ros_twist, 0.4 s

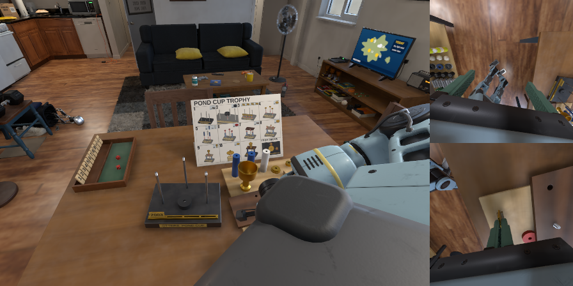R 241 -421 789, -4 -6 -100, 84 -55 0, 2. L 298 261 1200, 0 1 -100, 64 -77 -1, 110. Base. Head -46 37. Camera 122 -62 1415, 56 -57 -60, -72 -70 0

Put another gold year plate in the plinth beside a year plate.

right_twist: {linear: {x: 0.000, y: 0.000, z: 0.025}, angular: {x: 0.00, y: 0.00, z: 0.00}}
right_gripper: {position: 0.000}
left_twist: {linear: {x: 0.000, y: 0.000, z: 0.000}, angular: {x: 0.00, y: 0.00, z: 0.00}}
left_gripper: {position: 0.110}
cmd_vel: {linear: {x: 0.000, y: 0.000}, angular: {z: 0.000}}
head: {pan: 0.00, tilt: 0.00}
